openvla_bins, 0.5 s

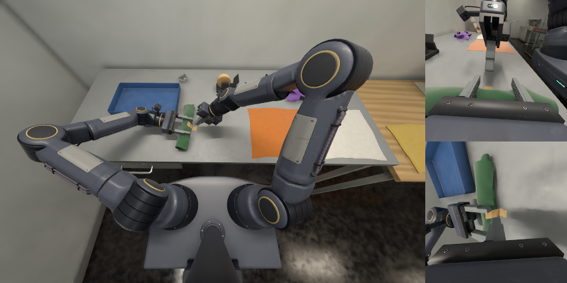R -73 -95 697, -64 30 71, 76 36 54, 0. L -117 -76 701, 97 19 18, -9 89 -45, 70. Base. Head 0 63. Camera 1489, 0 -45 -89

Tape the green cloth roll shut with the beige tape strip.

128 128 128 128 128 128 0 115 127 127 128 128 128 163 128 128 128 128 128
